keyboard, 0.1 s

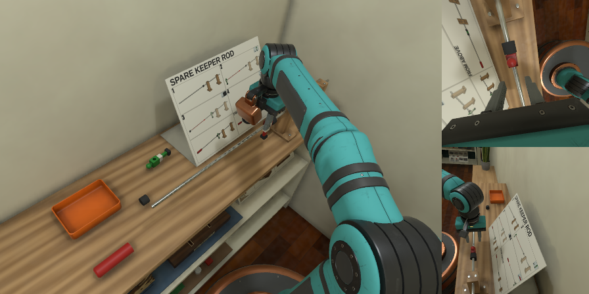R 190 650 696, -1 100 0, 71 0 -70, 40. Base. Camera 799, 7 75 66, 100 -10 0

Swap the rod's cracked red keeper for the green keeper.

> d6 f8 w5
